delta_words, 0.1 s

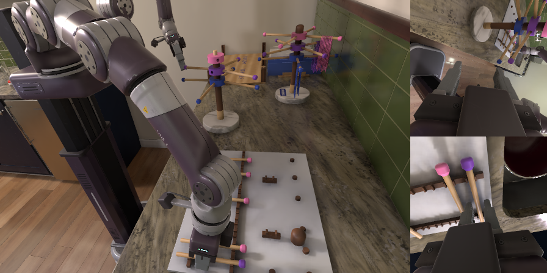R -56 480 254, -19 98 -1, -20 -5 -98, 23. L -137 304 1033, 28 64 -71, 3 -75 -67, 66. Base. Camera 508, -6 57 82, 99 11 0

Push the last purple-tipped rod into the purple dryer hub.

R right 0 close 23 L right 0 B500500500
